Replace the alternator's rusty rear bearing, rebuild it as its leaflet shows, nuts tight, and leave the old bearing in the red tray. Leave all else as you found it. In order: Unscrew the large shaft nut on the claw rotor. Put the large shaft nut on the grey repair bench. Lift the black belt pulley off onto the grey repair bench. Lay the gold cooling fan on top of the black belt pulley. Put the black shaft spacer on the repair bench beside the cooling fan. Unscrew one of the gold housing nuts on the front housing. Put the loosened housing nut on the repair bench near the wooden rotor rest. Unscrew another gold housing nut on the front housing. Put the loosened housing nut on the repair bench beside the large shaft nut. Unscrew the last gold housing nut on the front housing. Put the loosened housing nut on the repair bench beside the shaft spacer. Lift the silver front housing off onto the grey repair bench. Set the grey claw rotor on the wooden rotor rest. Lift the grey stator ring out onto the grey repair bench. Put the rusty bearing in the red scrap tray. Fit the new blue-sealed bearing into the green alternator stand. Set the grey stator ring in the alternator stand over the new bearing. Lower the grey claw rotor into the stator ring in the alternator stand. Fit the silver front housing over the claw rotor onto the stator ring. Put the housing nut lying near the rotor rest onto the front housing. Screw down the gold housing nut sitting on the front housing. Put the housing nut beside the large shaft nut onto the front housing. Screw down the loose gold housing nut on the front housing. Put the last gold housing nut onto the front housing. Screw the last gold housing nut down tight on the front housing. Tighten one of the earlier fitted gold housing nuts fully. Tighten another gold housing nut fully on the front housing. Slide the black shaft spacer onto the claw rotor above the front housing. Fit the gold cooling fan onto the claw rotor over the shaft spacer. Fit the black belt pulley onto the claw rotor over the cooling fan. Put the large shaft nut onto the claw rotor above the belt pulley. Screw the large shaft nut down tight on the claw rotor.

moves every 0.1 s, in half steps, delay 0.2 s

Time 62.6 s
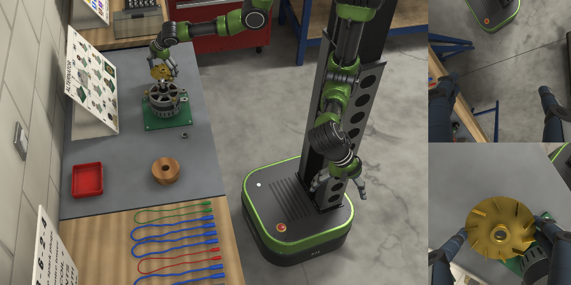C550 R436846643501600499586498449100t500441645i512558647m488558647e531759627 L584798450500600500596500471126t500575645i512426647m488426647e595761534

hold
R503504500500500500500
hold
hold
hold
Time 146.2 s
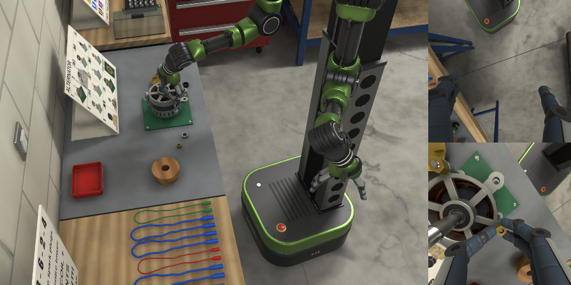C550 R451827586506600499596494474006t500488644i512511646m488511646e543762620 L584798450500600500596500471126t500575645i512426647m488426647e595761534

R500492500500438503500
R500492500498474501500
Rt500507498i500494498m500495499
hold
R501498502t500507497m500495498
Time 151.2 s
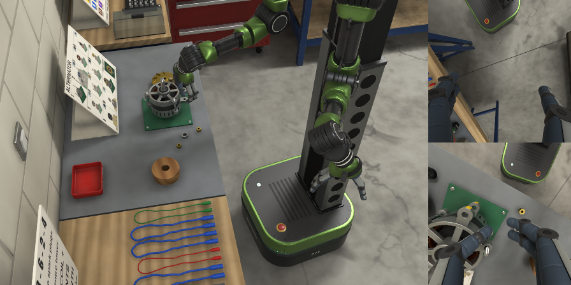C550 R462826592503600496560495420024t500479646i512520647m488520646e547762621 L584798450500600500596500471126t500575645i512426647m488426647e595761534

R447474594501546502500
R450484589501544502500
R453494580502540499500
R464510563502532499500
R477524543502522499500
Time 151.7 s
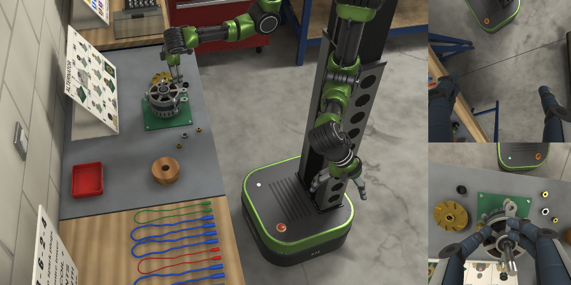C550 R451821611501600495530495405024t500479646i512520647m488520646e538761621 L584798450500600500596500471126t500575645i512426647m488426647e595761534

R489532525501512502500
R496534512
R500526503
hold
R502506499
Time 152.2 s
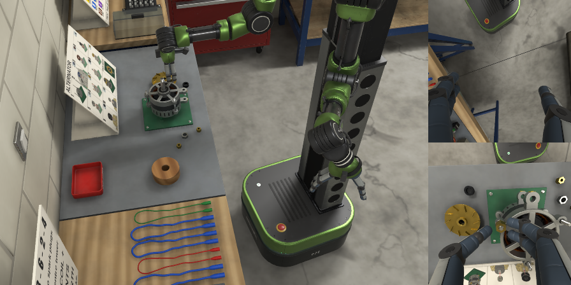C550 R447827617501600495520495402024t500479646i512520647m488520646e534760621 L584798450500600500596500471126t500575645i512426647m488426647e595761534

hold
hold
hold
Rt500504500i500496500m500496500
R502498503t500505500i500495500m500495500
Rt500505500i500495500
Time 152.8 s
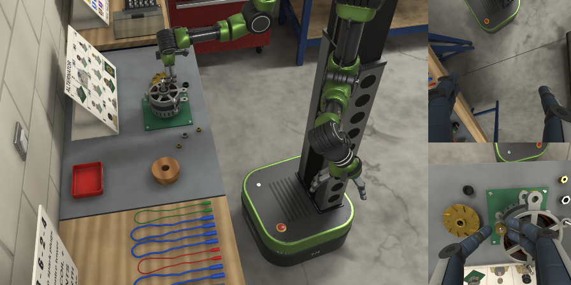C550 R447828617501600495520495402023t500480646i512519647m488520646e534760621 L584798450500600500596500471126t500575645i512426647m488426647e595761534

R501498502500502500500t500505500i500495500m500495500
Rt500505500i500495500m500495500
R501500502500494500500t500505500i500495500m500501500
R501500502500462500500t500501500i500499500m500499500
R500500500500428500500t500505497i500496498m500496498
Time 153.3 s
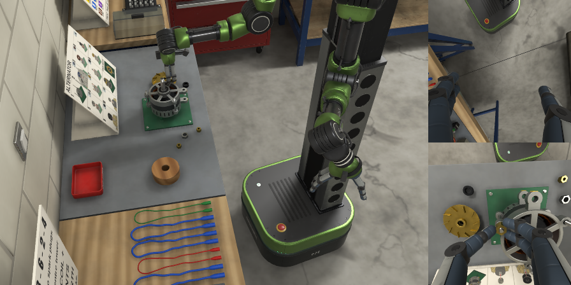C550 R447828617501600495521495402010t500487646i512513647m488515647e534760621 L584798450500600500596500471126t500575645i512426647m488426647e595761534

R499500498500404500500t500508496i500493497m500491497
R500498500500394500500t500509496
R499498498500392500500t500509496i500493497
R499498498500390503500t500511495i500493497m500492497
R502498499500390503500t500512495i500492497m500491497
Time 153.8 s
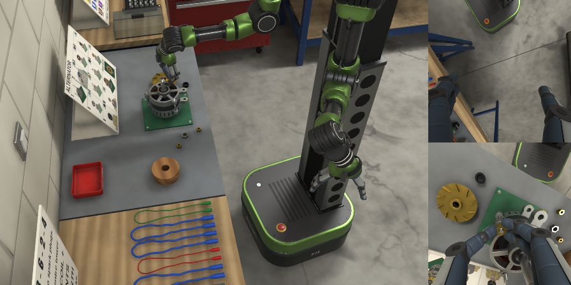C550 R447828616505600497575494434008t500488645i512511646m488513646e542762623 L584798450500600500596500471126t500575645i512426647m488426647e595761534

R502498499500396503500t500509497i500494498m500494498
R502496499500428503500t500503499i500498499m500498499
R503498500498468501500t500499500i500501500m500501500
R504498502498528501500t500498500i500502500m500503500
R504498502500578500500t500497500i500503500m500504500
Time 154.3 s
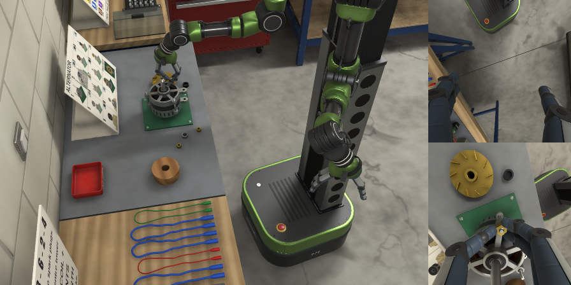C550 R447828616505600500599495490009t500487645i512512646m488513646e547762624 L584798450500600500596500472126t500575645i512426647m488426647e595761534

R504498502500614500500t500496500i500505500m500505500
R502498503500632500500t500495500i500506500
R502498503501640502500t500495500
R502498503501642502500
R501498502503642500500t500499500
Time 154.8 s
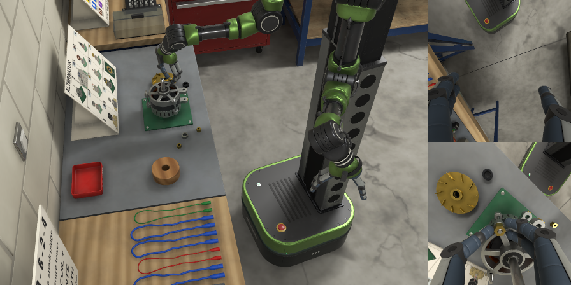C550 R448828616504600495566494425021t500480645i512518646m488519646e541761622 L584798450500600500596500471126t500575645i512426647m488426647e595761534

R501498502502642499500
R501498502502642499500
R504498502502640499500t500502500i500498500m500498500
R504496502502606499500t500505500i500496500m500496500
R505496504502560499500
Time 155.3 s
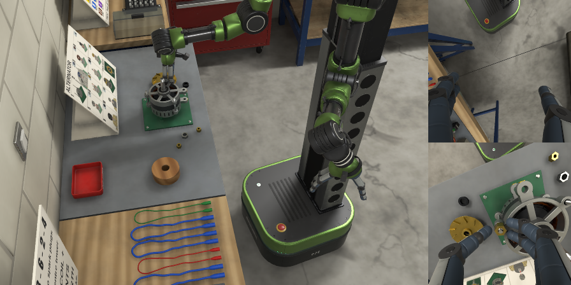C550 R448828616498600495468494405022t500479645i512519646m488519646e527758619 L584798450500600500596500471126t500575645i512426647m488426647e595761534

Rt500505500i500496500m500496500
R504500502499502498500t500505500i500496500m500496500
R501500502500462500500t500505500i500496500m500501500
R498500501500418500500t500505500i500495500m500501500
R498498501500380500500t500501499i500499499m500498499
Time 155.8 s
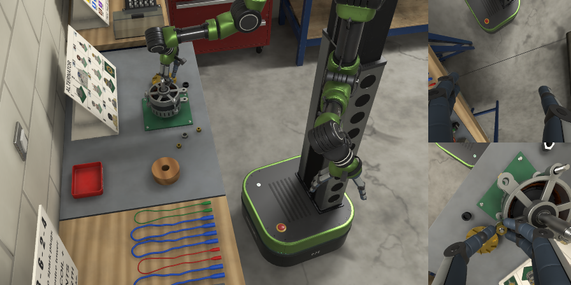C550 R448828617498600496449495414011t500487646i512514647m488515647e524757619 L584798450500600500596500471126t500575645i512426647m488426647e595761534

R498498501500364500500t500506497i500496498m500493498
R498498501500360500500t500511495i500493497m500490497
R497498500501358502500t500512495i500492497
R497498500501358502500t500512494i500492497m500491497
R499498498500358503500i500493497
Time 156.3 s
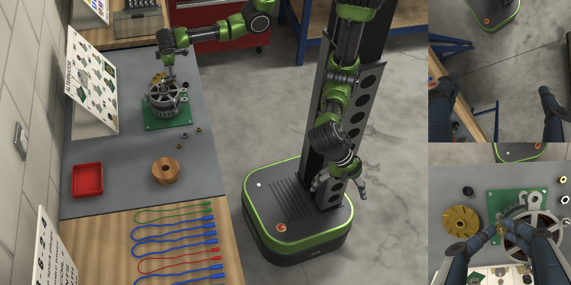C550 R447828617503600495539494408008t500487645i512512646m488514646e536761621 L584798450500600500596500471126t500575645i512426647m488426647e595761534

R500498497500362503500t500512495
R500498497500366503500t500511496
R500498497500396503500t500505498i500497499m500496499
R502498499500440503500t500500499i500501500m500501500
Rt500499500i500502500m500502500
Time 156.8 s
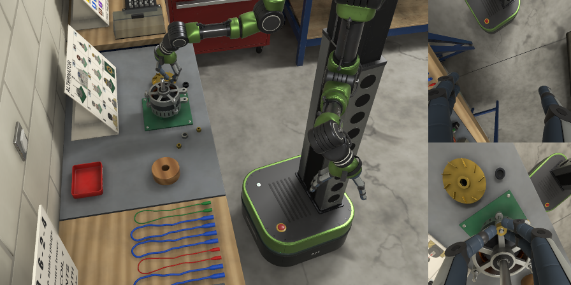C550 R447828616506600500598494482008t500487645i512511646m488514646e546762624 L584798450500600500596500471126t500575645i512426647m488426647e595761534

Rt500497500i500503500m500503500
Rt500497500i500504500m500504500
Rt500496500i500504500
Rm500502500
Rt500497500i500503500
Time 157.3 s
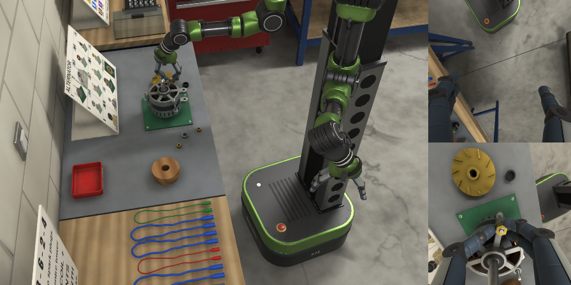C550 R447828616505600500600495492017t500483645i512516646m488518647e547762624 L584798450500600500596500471126t500575645i512426647m488426647e595761534

R501498502500510500500
R504498502500546500500i500502501
R504498502500586500500
R504498502500616500500t500499501
R501498502501632502500
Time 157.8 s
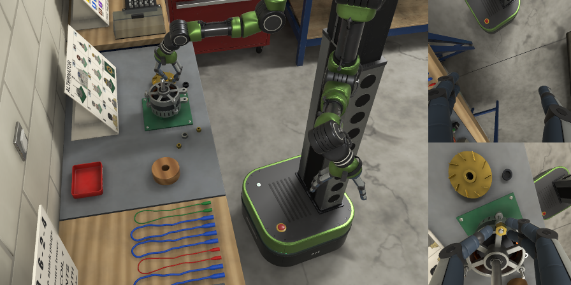C550 R447828616505600498595494471022t500480645i512519647m488519647e546762624 L584798450500600500596500471126t500575645i512426647m488426647e595761534

R501498502501640502500
R501498502501642502500
R502498503501642502500
R502498503503642500500
R504498502502642499500
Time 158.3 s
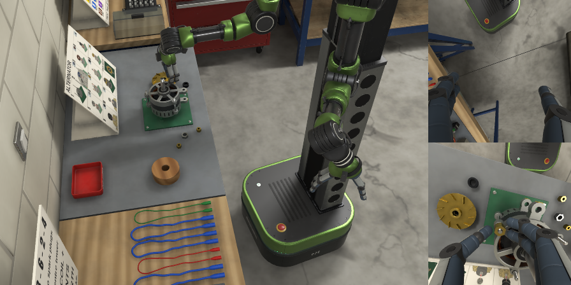C550 R447828616501600494527494404023t500479646i512520647m488519647e535760621 L584798450500600500596500471126t500575645i512426647m488426647e595761534

R504496502502636499500t500504500i500496500m500497500
R504496502500598497500t500506500i500494500m500495500
R504498502500554497500t500506500m500495500
R504498502t500506500i500494500m500495500
R504500502500506500500t500506500i500494500m500495500
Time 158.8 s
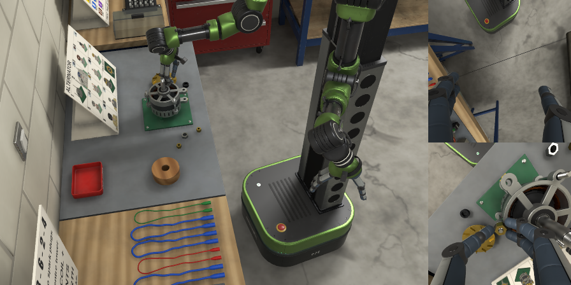C550 R448828617497600496447495415014t500484646i512515647m488515647e524757619 L584798450500600500596500471126t500575645i512426647m488426647e595761534

Rt500501500i500494500m500499500
R501498502500496500500t500505497i500496498m500496498
R500500500500458500500t500510495i500493496m500492496
R498500501500412500500t500512495i500491496m500490496
R498498501498378501500t500509496i500493497m500492497
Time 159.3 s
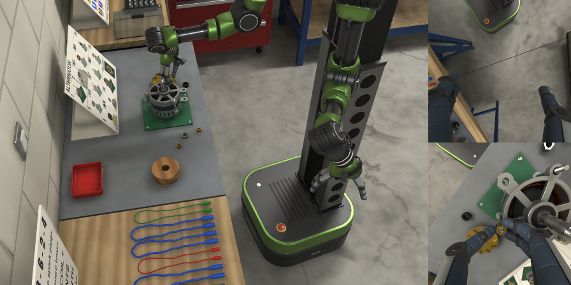C550 R448828617498600496450495414009t500487645i512512647m488514647e524757619 L584798450500600500596500472126t500575645i512426647m488426647e595761534

R498498501500364500500t500510496
R498498501501360502500t500511495i500493497m500492497
R497498500501358502500t500512495i500492497m500491497
R499498498501356502500i500491496m500490496
R499498498500358503500t500512495
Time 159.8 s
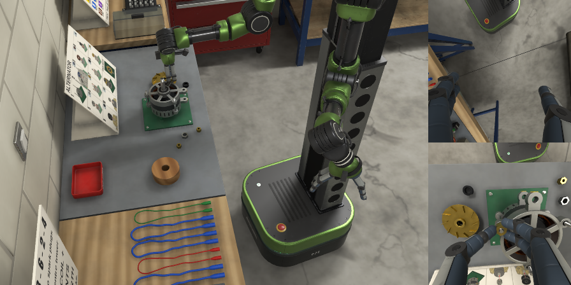C550 R447828617503600495541494409008t500487645i512512647m488513646e537761621 L584798450500600500596500471126t500575645i512426647m488426647e595761534

R500498497500362503500
R500498497500368503500t500511495i500492497m500491497
R500498497500400503500t500505498i500497499m500496499
Rt500499500i500501500m500501500
R503498500500508503500t500498500i500502500m500502500
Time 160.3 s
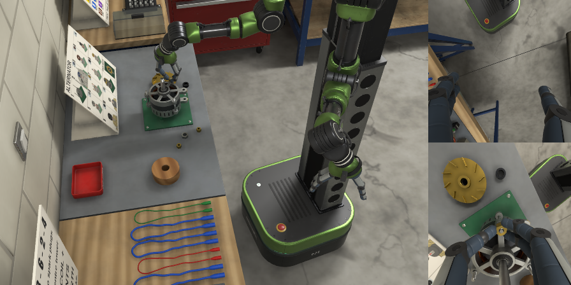C550 R447828616506600500598494483008t500487645i512511646m488513646e546762624 L584798450500600500596500471126t500575645i512426647m488426647e595761534

R504498502498564501500t500497500i500503500m500503500
R504498502498606501500t500497500i500504500m500504500
R502498503500628500500t500495500i500506500m500504500
R502498503501638502500t500495500
R502498503501642502500t500497500
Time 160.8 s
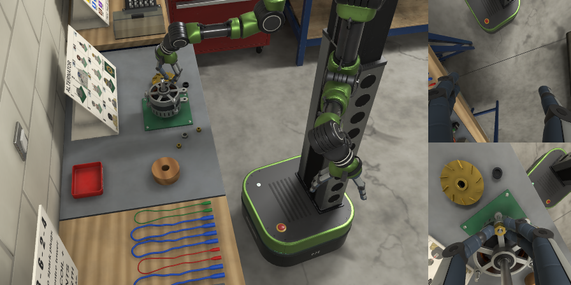C550 R447828616505600497583494444018t500482645i512516647m488518647e544762623 L584798450500600500596500471126t500575645i512426647m488426647e595761534

R502498503501642502500
R501498502503642500500
R503498500502642499500
R503498500502642499500
R504498502500618497500t500505500i500495500m500495500
